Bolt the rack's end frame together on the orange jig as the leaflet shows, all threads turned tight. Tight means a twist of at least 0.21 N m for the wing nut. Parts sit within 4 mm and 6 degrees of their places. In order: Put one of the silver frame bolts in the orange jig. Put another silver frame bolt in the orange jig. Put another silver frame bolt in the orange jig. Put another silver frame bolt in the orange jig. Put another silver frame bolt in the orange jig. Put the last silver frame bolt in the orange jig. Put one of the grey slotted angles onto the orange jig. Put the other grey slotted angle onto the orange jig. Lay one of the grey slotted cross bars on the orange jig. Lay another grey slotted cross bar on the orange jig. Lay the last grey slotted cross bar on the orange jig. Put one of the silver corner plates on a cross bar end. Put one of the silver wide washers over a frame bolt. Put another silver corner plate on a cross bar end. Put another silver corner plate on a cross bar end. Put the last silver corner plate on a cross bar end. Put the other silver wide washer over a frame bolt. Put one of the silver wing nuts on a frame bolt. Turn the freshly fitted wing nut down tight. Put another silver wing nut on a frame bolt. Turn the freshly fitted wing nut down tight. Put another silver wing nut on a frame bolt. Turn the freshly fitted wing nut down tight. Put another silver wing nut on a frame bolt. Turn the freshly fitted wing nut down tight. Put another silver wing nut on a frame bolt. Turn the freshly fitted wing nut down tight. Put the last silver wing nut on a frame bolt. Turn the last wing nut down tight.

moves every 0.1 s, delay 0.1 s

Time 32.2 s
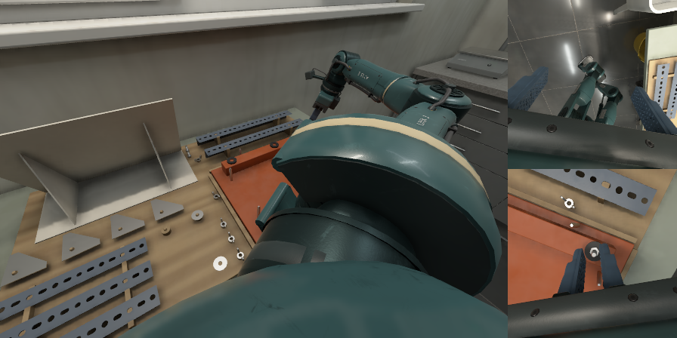C543 R551591416473595513542500591020e581542336 L403550181500600500483500599110e427530118 E440543

R500493500
R500498500
hold
hold
B498499500
B494494500
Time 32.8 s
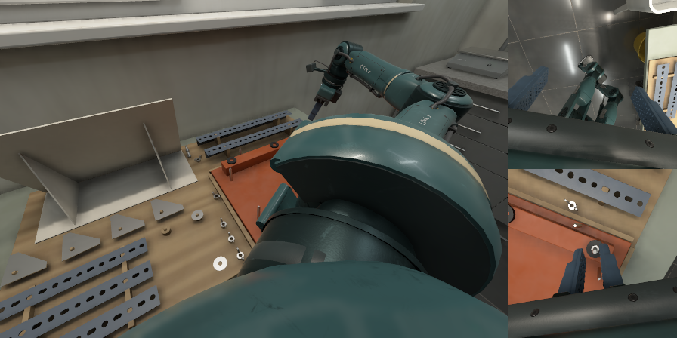C543 R551588416473595512542500591020e581542336 L403551181500600500483500599110e427530118 E440543

B489488501
B483481501
B478476501
B474471501
B472468502
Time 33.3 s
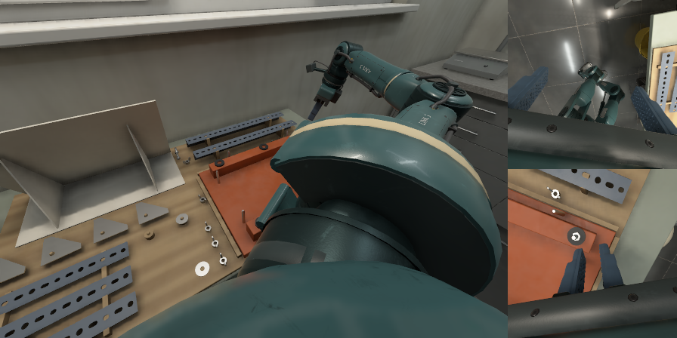C543 R551588416473595512542500591020e581542336 L403551181500600501483499599110e427530118 E440543

B470467502
B469466502
B470467502
B472469502
B475472502
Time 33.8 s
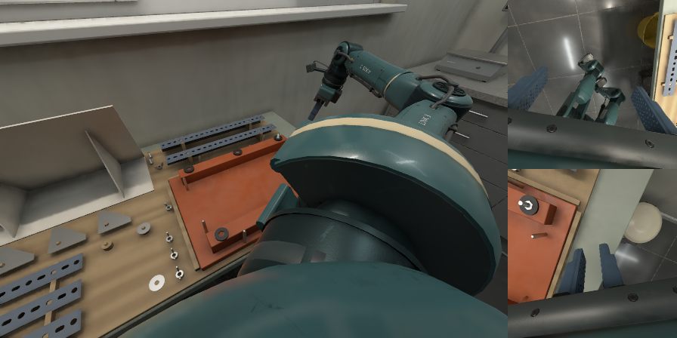C543 R551589416473595512542500591020e580542336 L403550181500600500483500599110e427530118 E440543

B479476501
B483482501
B489488501
B495494500
hold
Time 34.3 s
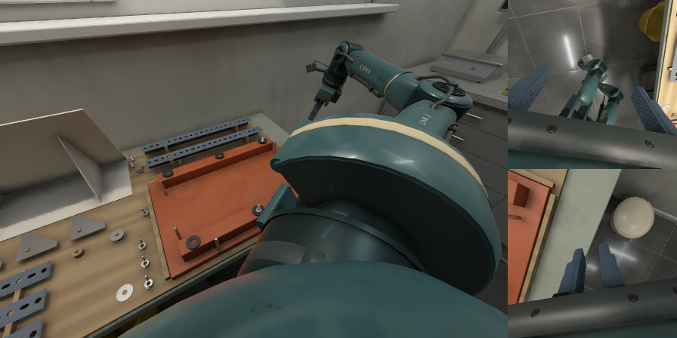C543 R551589416473595512542500591020e580542336 L403550181500600500483500599110e427530118 E440543

hold
hold
hold
hold
hold
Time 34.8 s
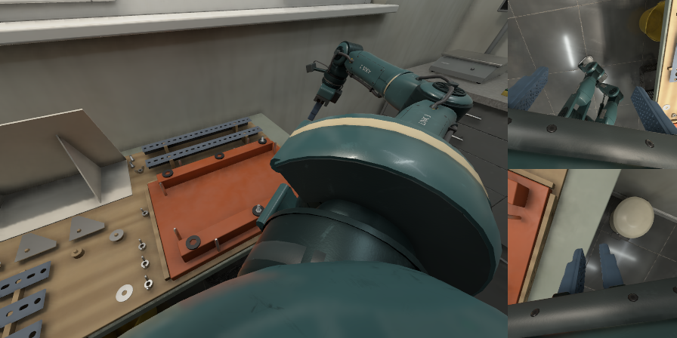C543 R551589416473595512542500591020e581542336 L403550181500600500483500599110e427530118 E440543

R493501500500502499497
R483502500499504499500
R469504500498506498500
R457506500498509496500
R449506499498510495500
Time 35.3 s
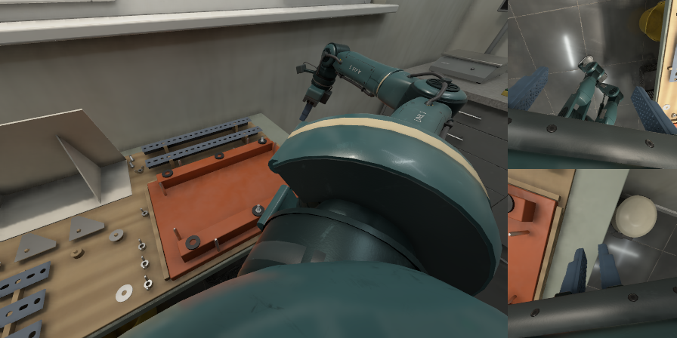C543 R539590416478597513550500586017e577541340 L403550181500600500483500599110e427530118 E440543

R447506499497511496500
R447507499497511496500
R446507499497512496500
R446506499497512496500
R447507499496511497500
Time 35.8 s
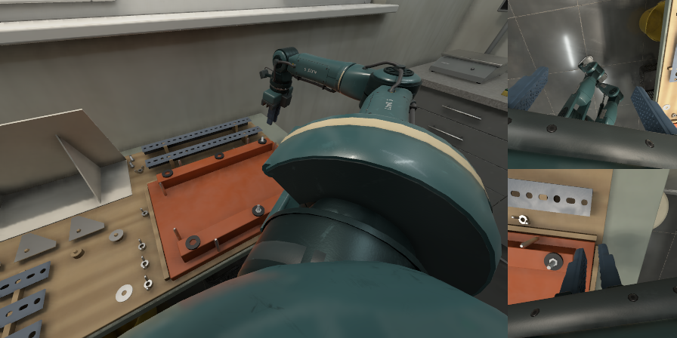C543 R509593415489599510568500574017e562539351 L403550181500600500483500599110e427530118 E440543

R447507499496511497500
R447507499496512497500
R447507499496512497500e450498515 Le500501500
R447507498496511497500
R449508499497510497500
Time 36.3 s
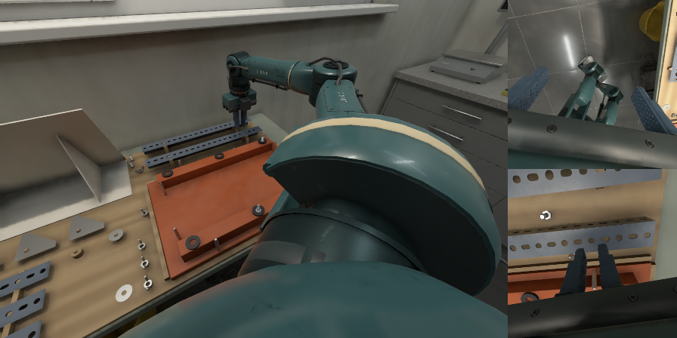C543 R480597414497600504582501557017e534539360 L403550181500600500483500599110e427530118 E440543

R454512498497509497500
R467511499497507498500
R481510499498504499500
R493506500
hold
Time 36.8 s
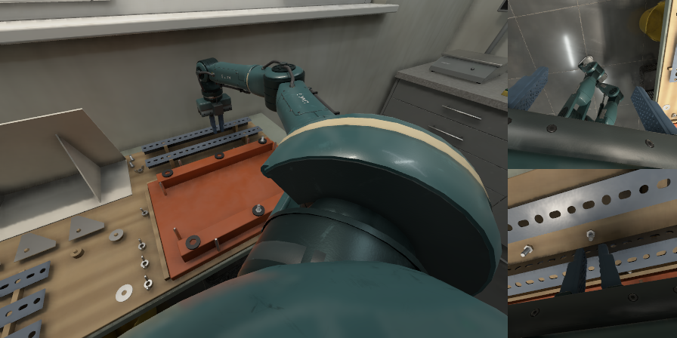C543 R464602414501600499588500548017e515541360 L403550181500600500483500599110e427530118 E440543

R500500500501500501500
hold
hold
R500505500
R501511500
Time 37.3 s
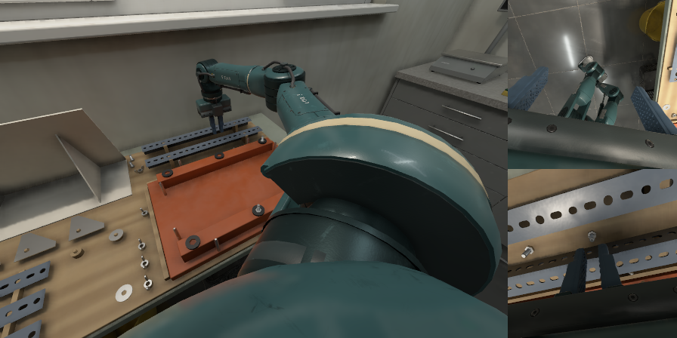C543 R464603414500600500588500548017e516542360 L403550181500600501483500599110e427530118 E440543

R501518500
R500522500
R500520500
R500514500
R500506500
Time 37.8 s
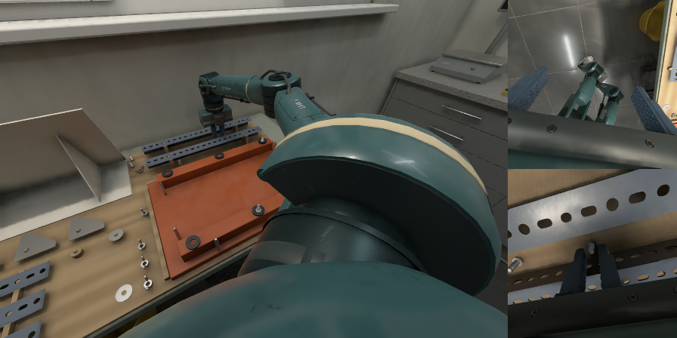C543 R464612414500600500588500548017e515546359 L403550181500600500483500599110e427530118 E440543

hold
hold
R500500500500500500483
hold
hold
hold
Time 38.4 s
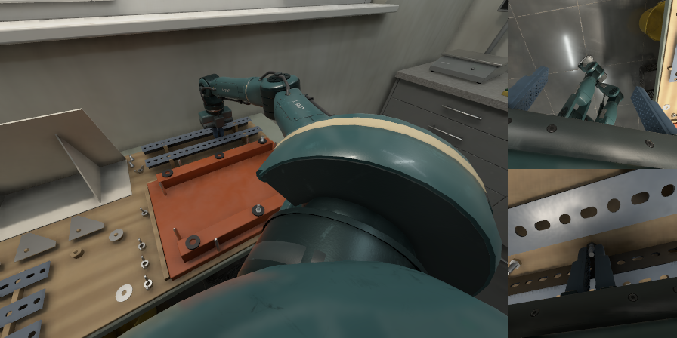C543 R464613414500600500588500548006e514546359 L403550181500600500483500599110e427530118 E440543

hold
hold
R500492500
R500483500
R500469501
R501457499
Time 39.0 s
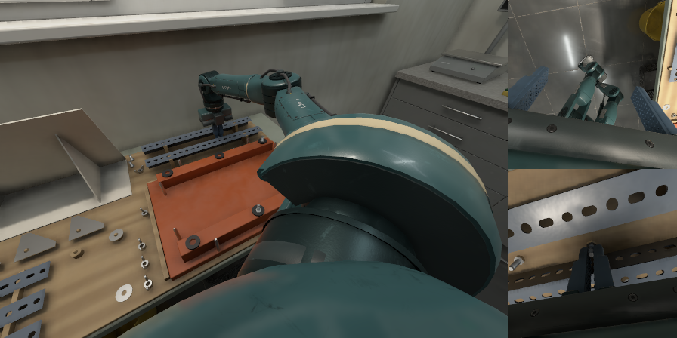C543 R464608414500600500588500548006e516543360 L403550181500600500483500599110e427530118 E440543

R507452493
R516456486500499499500
R526472475499497500500
R535488467499496500500
R539497464499495500500
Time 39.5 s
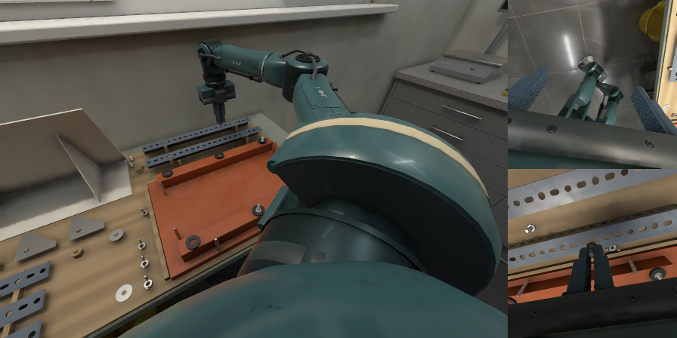C543 R473587406500600501586500551006e536537359 L403550181500600500483500599110e427530118 E440543

R539500462499495500500
R540502462499496500500
R540503462499496500500
R540503462499496500500
R540502462499495499500
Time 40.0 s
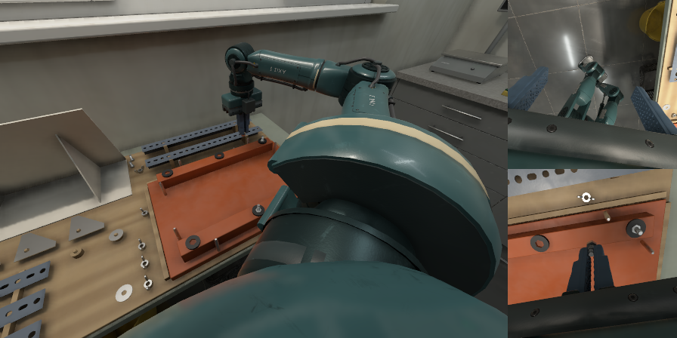C543 R495588385500600501582500558006e564539349 L403550181500600500483500599110e427530118 E440543

R540502462499495499500e541508470 Le500499500
R539502462499495500500e540509466
R539502462499495500500e538509462
R540502463499496499500e535509459
R540502463499496500500
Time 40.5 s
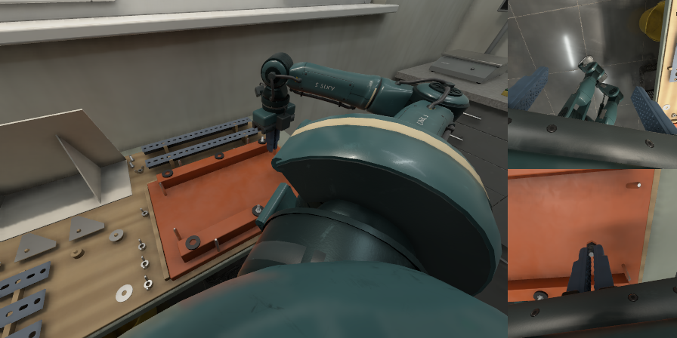C543 R517589365500600501576499565006e586544330 L403551181500600500483500599110e427530118 E440543

R540503463499495500500
R538504464499495499500e527495447
R534505468499496499500e522493448
R524508478e513496462
R513510488499499500500
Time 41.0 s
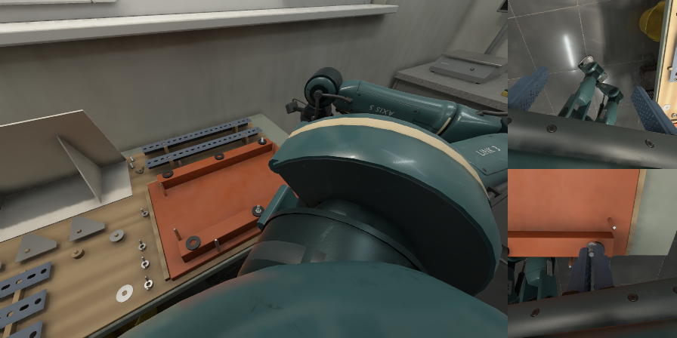C543 R537592346500600500571500570006e599544304 L403551181500600500483500599110e427531118 E440543

R505507495
hold
hold
hold
R500504500
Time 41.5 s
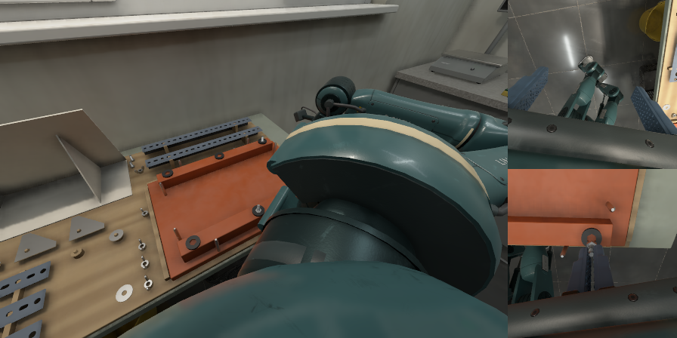C543 R539594344500600499571500571006e600543301 L403551181500600500483500599110e427530118 E440543

R500509500501499500500
R500512500
R500512500
R500509499
R500506500
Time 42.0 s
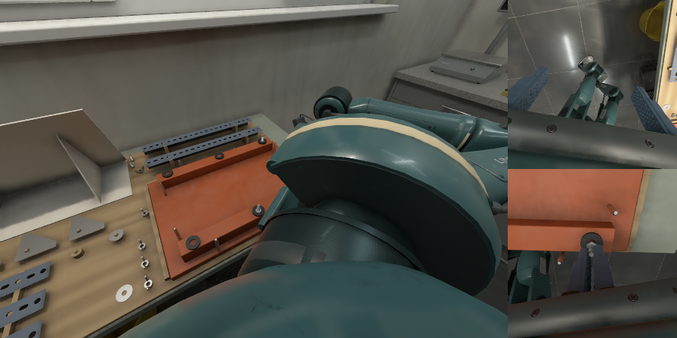C543 R539599344500600500570500571006e600543301 L403551181500600500483500599110e427530118 E440543

R500504500
R500503500
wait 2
R500500500
hold
R500500500500500500514
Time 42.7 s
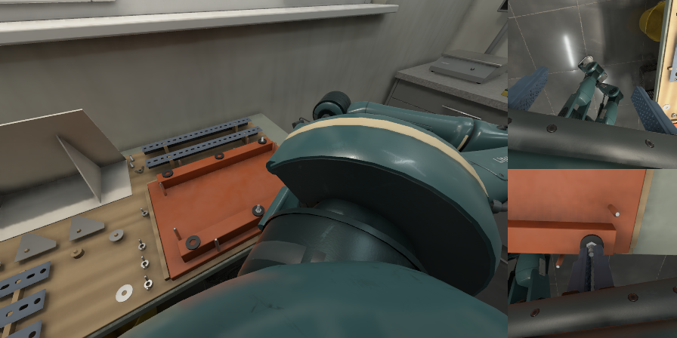C543 R539601344500600500570500571006e600543301 L403551181500600500483500599110e427530118 E440543

hold
hold
hold
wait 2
R500493500e500502500
R498484502e499501504
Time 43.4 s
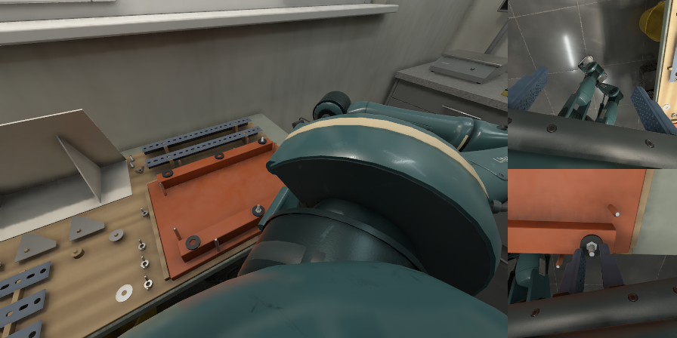C543 R539600344500600500570500571020e600544301 L403550181500600500483500599110e427530118 E440543

R489474506500501500503e496498517
R478470512499502500500e491496534
R465481520499503500500e481496551
R456495525500504500500e475496557
R452504527500504500500e470495556
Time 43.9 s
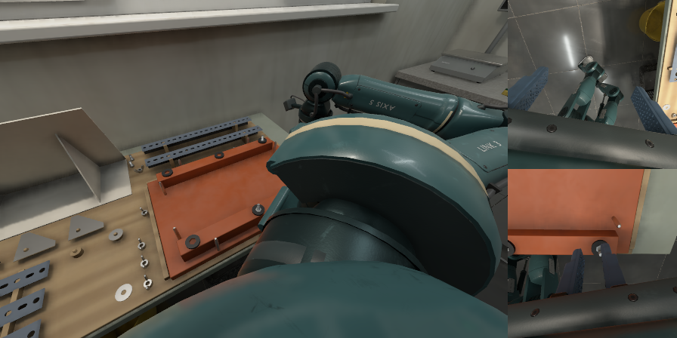C543 R527589351500600500572500569023e592542321 L403551181500600501483499599110e427531118 E440543

R452506527500504501500e465497551
R452506527500504501500
R453506527501504500500
R453507527501504500500
R452507527500504501500
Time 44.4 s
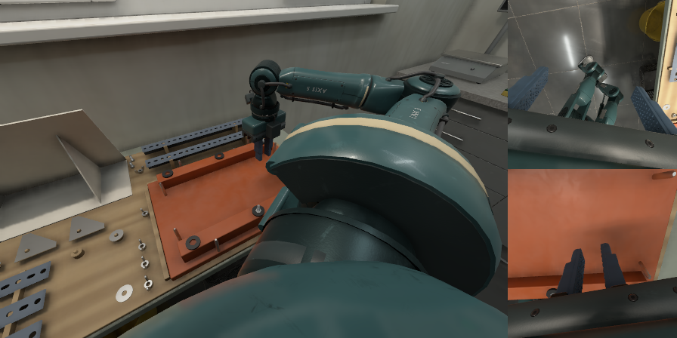C543 R501592366501600500578500563023e570540346 L403551181500600501483500599110e427530118 E440543

R453506527500504501500
R453506527501504500500
R453506527501504500500
R453506527501504501500
R453506528500503501500e450500513
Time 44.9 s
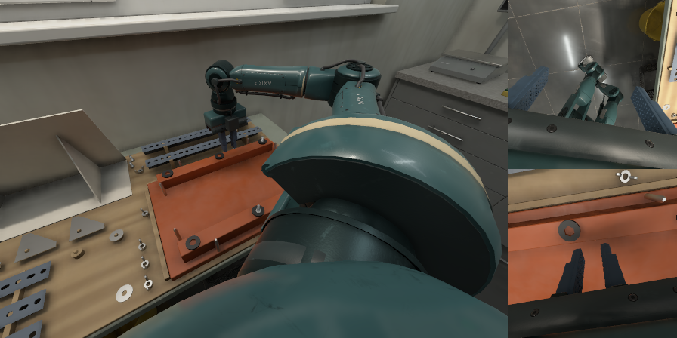C543 R475595380501600500582500557023e543540358 L403551181500600500483500599110e427530118 E440543

R453507528500503500500e447499510
R453506528501504500500e444500505
R454507528501504500500
R457512526501504501500
R463518522501503501500
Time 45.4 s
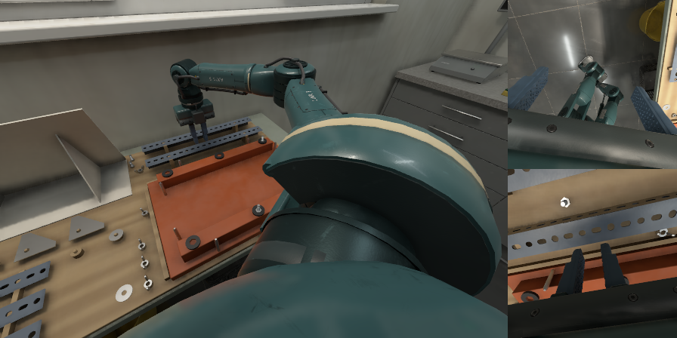C543 R449598394501600499586500551023e511541359 L403550181500600501483499599110e427530118 E440543

R477519515
R491516507
R499509504
R500503502
hold
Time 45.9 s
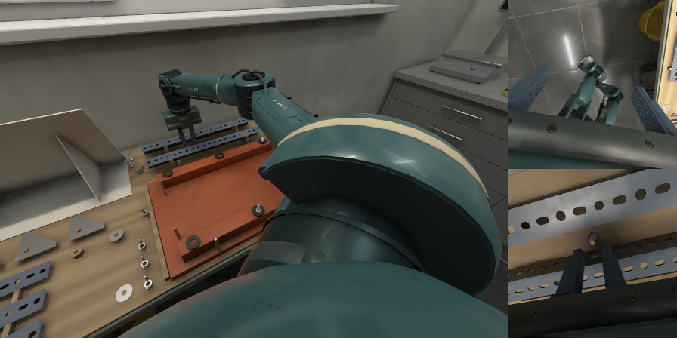C543 R440606400500600500587500549023e500544356 L403550181500600500483500599110e427530118 E440543

hold
R501507501500501500500
R501514501
R500517500
R500514500
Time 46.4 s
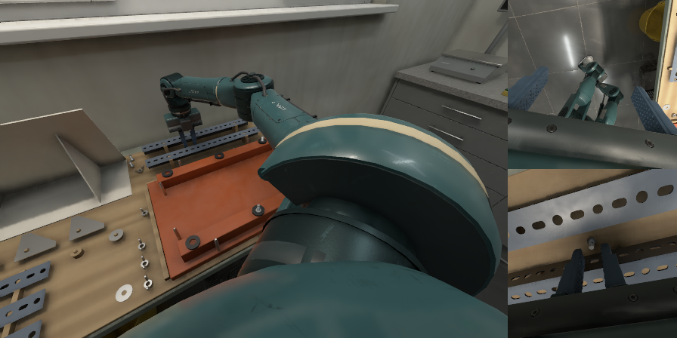C543 R440610400500600500588500548023e500546356 L403550181500600500483500599110e427530118 E440543

R500508500
R500503500
hold
R500500500500500500477
hold
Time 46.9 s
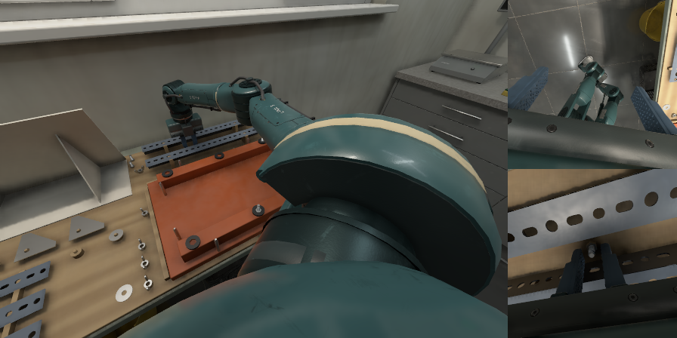C543 R440613400500600500588500548022e499547355 L403550181500600500483500599110e427530118 E440543

hold
hold
hold
hold
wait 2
R500493500
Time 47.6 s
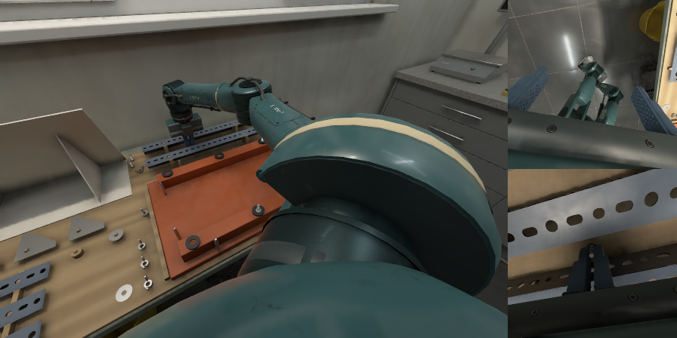C543 R440613400500600500588500548006e499547355 L403550181500600500483500599110e427530118 E440543

R500484500
R500471499500499500500
R502462495500498500500
R505461482500495500500
R508468468500490500500
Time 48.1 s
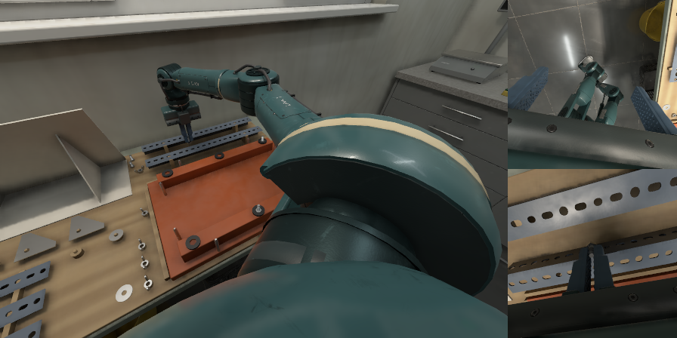C543 R441597396500600500586500552006e505540358 L403550181500600500483500599110e427530118 E440543

R511481458500487500500
R513493452499485500500
R514498449499485499500
R514499449499485499500
R513499449499484500500
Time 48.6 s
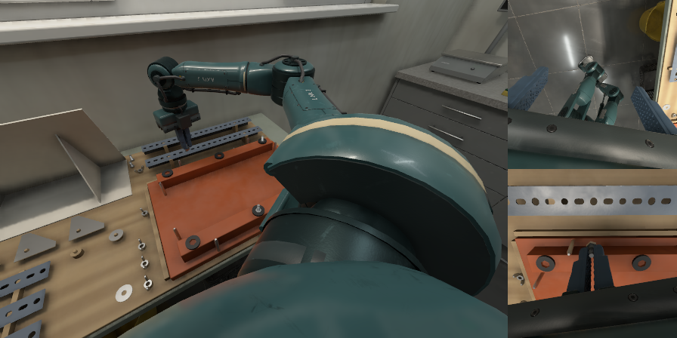C543 R448592371500600501569499573006e522538360 L403550181500600500483500599110e427530118 E440543

R513499449498484500500e517496499
R513499449498484500500
R513499449499484500500
R514499449499485500500
R514499449499485500500
